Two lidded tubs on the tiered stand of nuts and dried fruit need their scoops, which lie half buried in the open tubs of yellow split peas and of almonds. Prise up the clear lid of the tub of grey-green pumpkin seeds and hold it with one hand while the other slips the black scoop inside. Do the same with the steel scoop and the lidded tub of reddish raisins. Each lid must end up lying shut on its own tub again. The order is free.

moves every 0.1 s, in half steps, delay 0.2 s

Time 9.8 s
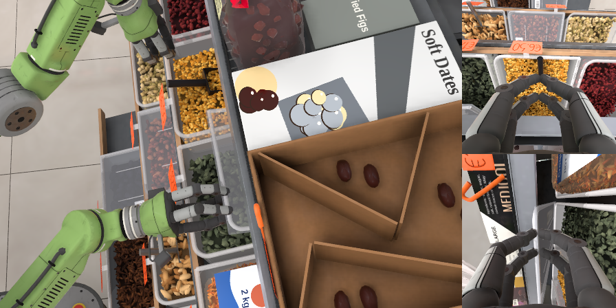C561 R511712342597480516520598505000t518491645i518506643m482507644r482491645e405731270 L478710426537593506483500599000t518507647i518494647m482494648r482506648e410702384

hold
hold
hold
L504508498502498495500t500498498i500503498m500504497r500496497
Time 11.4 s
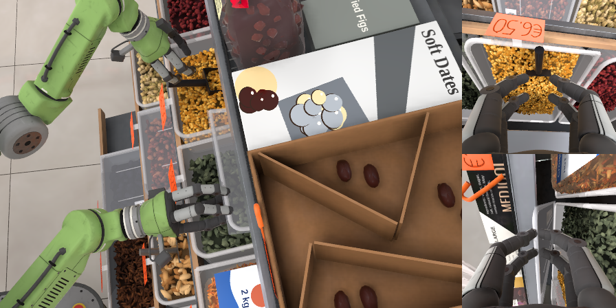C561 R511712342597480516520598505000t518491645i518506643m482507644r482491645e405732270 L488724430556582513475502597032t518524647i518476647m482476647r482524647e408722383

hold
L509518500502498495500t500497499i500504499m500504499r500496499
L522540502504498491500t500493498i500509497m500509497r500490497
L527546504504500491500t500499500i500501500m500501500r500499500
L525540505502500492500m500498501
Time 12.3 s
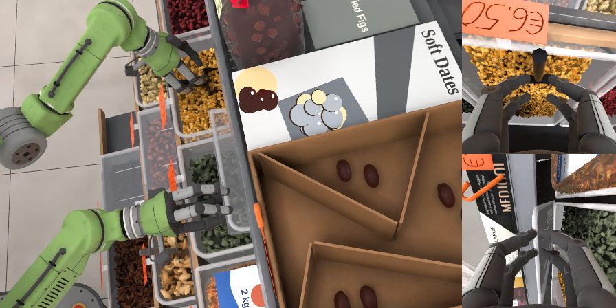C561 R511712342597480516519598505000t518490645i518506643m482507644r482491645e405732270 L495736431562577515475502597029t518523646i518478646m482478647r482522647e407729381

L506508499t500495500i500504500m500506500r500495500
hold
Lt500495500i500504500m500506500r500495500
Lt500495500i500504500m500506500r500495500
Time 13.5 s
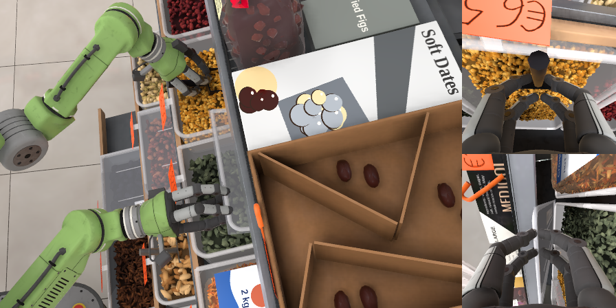C561 R511712342597480516520598505000t518490645i518506643m482507644r482491645e405732270 L498739432563577515475502597017t518515647i518482647m482493647r482510647e407730381

Lt500482492i500524489m500524486r500477487
L494490497498500505500t500473486i500536480m500536475r500466476
L488482495498500513500t500473485i500538477m500537472r500464474
Rt500507497r500512494 L485476494496500518500
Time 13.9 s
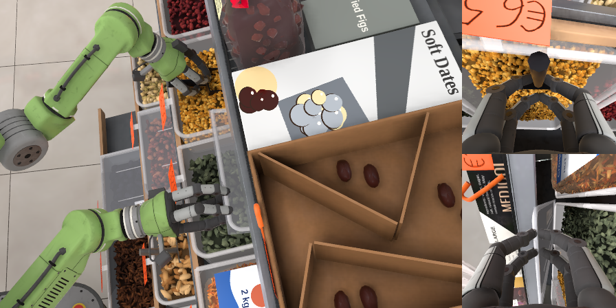C561 R511712342597480516520598505000t518490645i518506643m482507644r482491645e405732270 L497738432561578514474502597011t518512646i518485646m482496646r482506646e408729381

L484474495494500519500i500537478m500536473
L481470494494500522500
L478468494494502526500t500475486
L477464494493502529500
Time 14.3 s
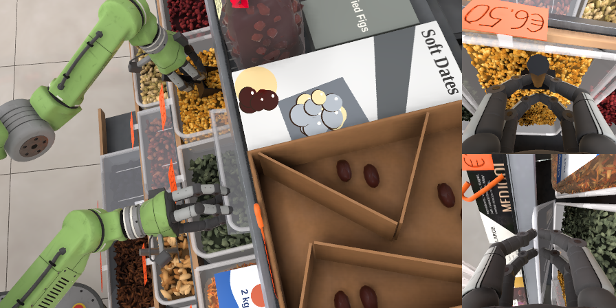C561 R511712342597480516520598505000t518490645i518506643m482507644r482491645e405732270 L494734431552585512474502597011t518511646i518485646m482497646r482506646e411725383

L474462494493500529500
Re500502500 L471454493494500523500e512430505
L467450490496500514500
L464446488
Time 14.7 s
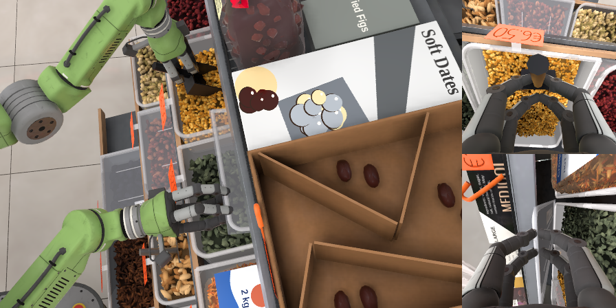C561 R511712342597480516519598504000t518490645i518506643m482507644r482491645e405732270 L488726430532594507474502597011t518511646i518485646m482497646r482506646e417709387

L462444489501500497500
L460440490503500489500
L460446490503500485500
L475468491503500489500
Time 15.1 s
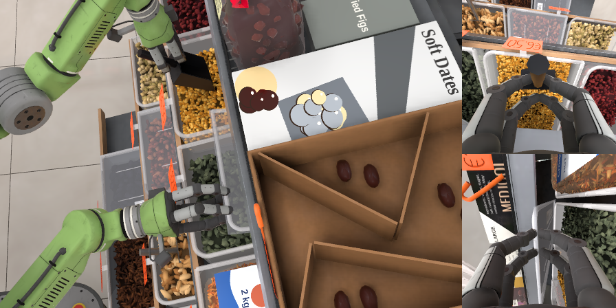C561 R511712342597480516520598505000t518490645i518506643m482507644r482491645e405732270 L482716428532594507474502597011t518511646i518485646m482497646r482506646e414703386

L491488496
hold
hold
hold
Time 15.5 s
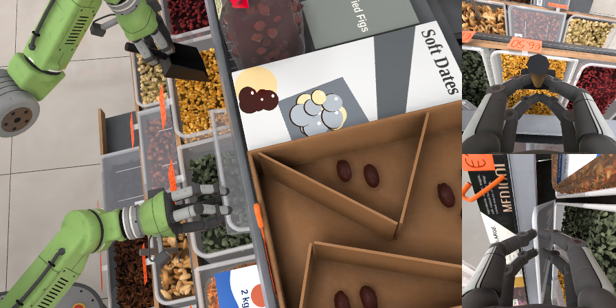C561 R511712342597480516520598505000t518490645i518506643m482507644r482491645e405732270 L478710427538592508474502597011t518511646i518485646m482497646r482506646e409702384

hold
L475498461504504486500
L455500424508510473500
Re501498502 L445502407510512467500e425584436
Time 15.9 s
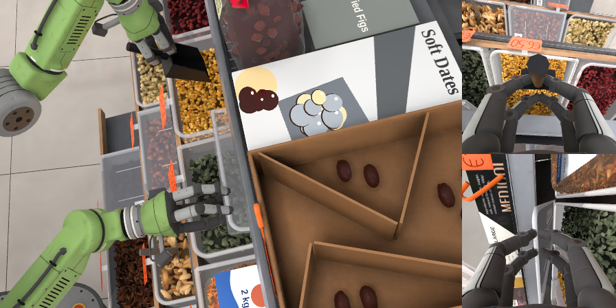C561 R511712342597480516519598505000t518490645i518506643m482507644r482491645e405732270 L478710427539592508475502597011t518511646i518485646m482497646r482506646e409702384

L450504407508512468500
L464512404507512471500
L479520402506512474500
L487526400506512477500
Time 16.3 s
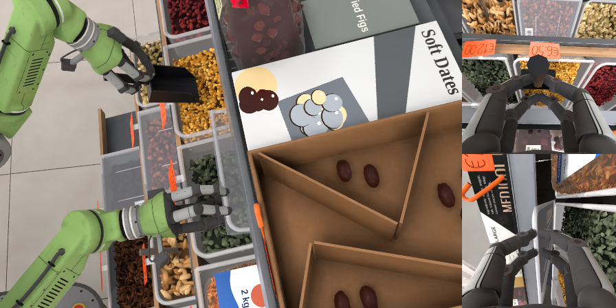C561 R511712342597480516520598505000t518490645i518506643m482507644r482491645e405732270 L468710408560579511482500598011t518511646i518485646m482497646r482506646e394718371

L491528400504512478500
L500526400502512478500
L509522402503510480500
L527518411504508482500e436512512
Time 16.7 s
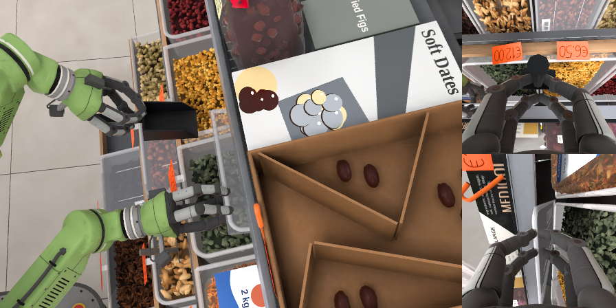C561 R511712342597480516520598505000t518490645i518506643m482507644r482491645e405732270 L467716384575565508491498600011t518511646i518485646m482497646r482506646e374733357

L545516423502508483500e460496526
L565514447500506487500e502496521
L580512471500504491500e542504514
L586514490501502493500
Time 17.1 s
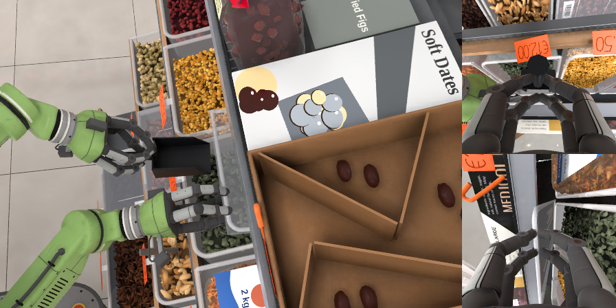C561 R511711342597480516520598505000t518490645i518506643m482507644r482491645e405731270 L476720368583556506495496600011t518511646i518485646m482497646r482506646e366735361

L582518501
L577522508
L573524513
L564526513
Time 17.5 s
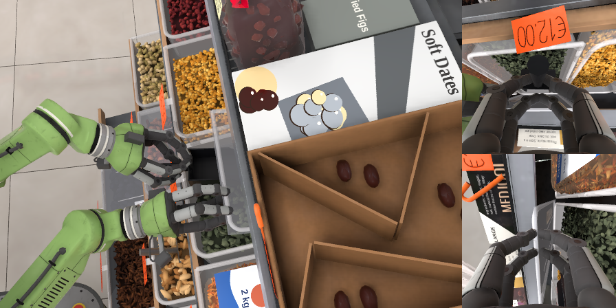C561 R511712342597480516519598505000t518490645i518506643m482507644r482491645e405731270 L494724368584554505496496600011t518511646i518485646m482497646r482506646e380737362

L557528513499498503500
L550532512
L544534510500500504500
Rr500513493 L536536508499500507500
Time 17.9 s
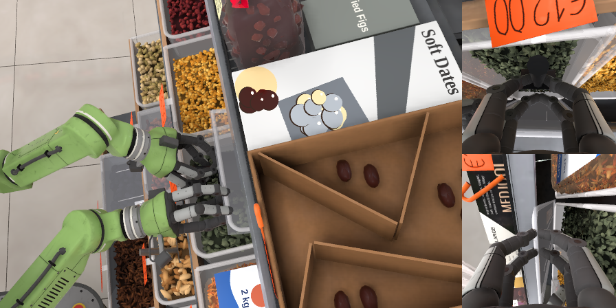C561 R511712342597480516520598505000t518490645i518506643m482507644r482491645e405731270 L506729370584555506496496600011t518511646i518485646m482497646r482506646e388737362

L526534506500500509500
L518532504499500510500
L515526503499498510500
L513522502500498509500
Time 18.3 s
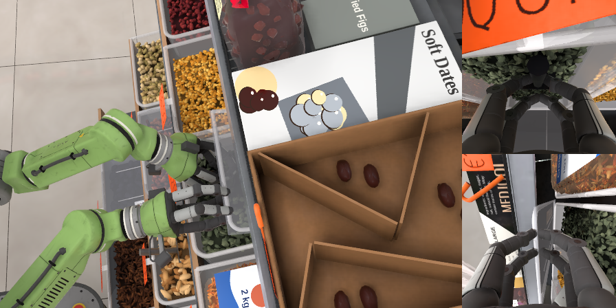C561 R511712342597480516519598505000t518490645i518506643m482507644r482491645e405731270 L514738371580560505496496600011t518511646i518485646m482497646r482506646e396737363

L510516501501500506500t500481491i500529485m500529482r500472483
L504510500500500504500t500493497i500511496m500511495r500490495
L502504499t500501500i500499500m500499500r500501500
Lt500501500r500501500
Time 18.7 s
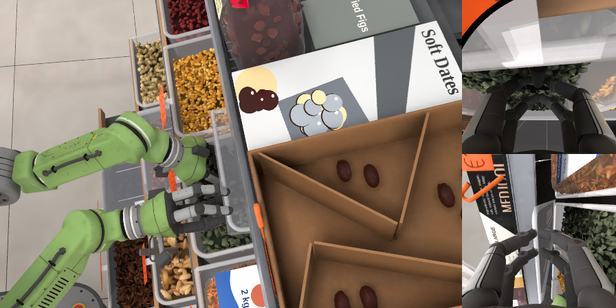C561 R511712342597480516519598505000t518490645i518506643m482507644r482491645e405731270 L516743372576564506496496600011t518512646i518485646m482496646r482506646e399737363

Lt500501500i500499500m500498500r500501500
Lt500502500i500499500m500498500r500501500
Lt500506500i500495500m500494500r500506500
Lt500508500i500492500m500487500r500511500
Lt500506500i500494500
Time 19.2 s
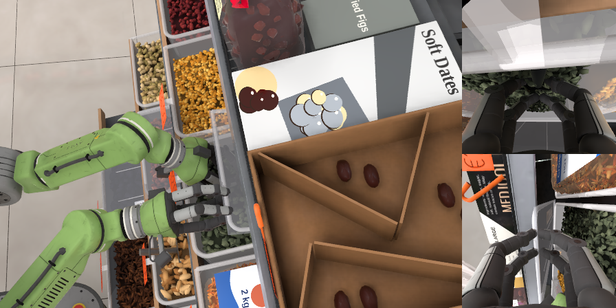C561 R511712342597480516520598505000t518490645i518506643m482507644r482491645e405731270 L516743372576564506496496600017t518515646i518482646m482493647r482509647e400737363

Lt500501500i500498500m500491500
Li500502500
L495496498i500504500
L481486499m500499500
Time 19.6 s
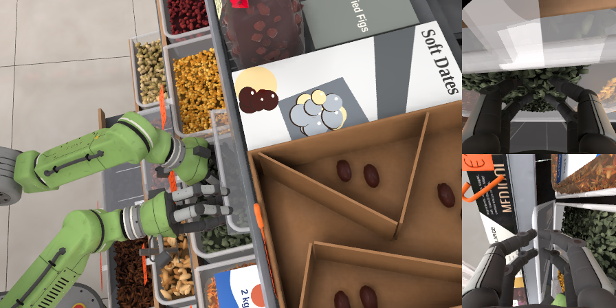C561 R511712342597480516520598505000t518490645i518506643m482507644r482491645e405731270 L516743372576564506496496600030t518522646i518476646m482482647r482519647e400737363

L469474497
L461466496
L455462497
L445454495
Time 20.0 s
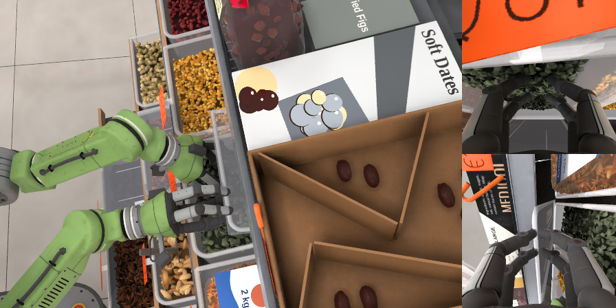C561 R511712342597480516520598505000t518490645i518506643m482507644r482491645e405731270 L512739372576564506496496600024t518520646i518479646m482480647r482520647e396736363

R495502498 L435446494
R477520494499500503500 L429442495
R459534492 L432446496
R468526495499500503500 L455464497e494500501
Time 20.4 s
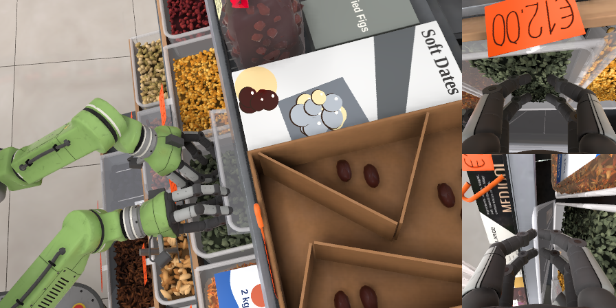C561 R511713342597480516519598505000t518490645i518506643m482507644r482491645e404731268 L500729371577564506496496600024t518520646i518480646m482480647r482520647e390735363

hold
hold
L501500502m500501500
R487512498498498501500 L480494509r500499500
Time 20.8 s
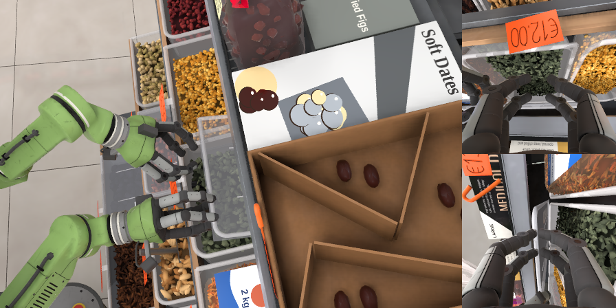C561 R505717341597482516517598504000t518491645i518506643m482507645r482492645e402732266 L492723370577564506496496600024t518520646i518480646m482480647r482520647e388735363

R467532493498498505500 L448486521501502502500t500493498i500511497m500512496r500488496
R454544491498500508500 L427484533501504502500t500498500i500502500m500503500r500497500
R457546492495502512500 L421490543501504502500t500495499i500508498m500508498r500492498
R465546494494502515500 L425496550501504502500t500487495i500518492m500518492r500482492
